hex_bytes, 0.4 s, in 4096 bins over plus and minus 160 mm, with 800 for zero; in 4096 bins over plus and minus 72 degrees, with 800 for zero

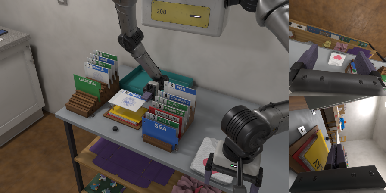R 3 846 1191, -50 6 -86, -3 -100 -5, 2. L 205 556 434, 0 100 0, -92 0 40, 94. Base. Camera 943, 0 57 82, 100 0 0

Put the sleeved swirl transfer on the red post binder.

8037B4803800800800FF9800800800800800800000800800800
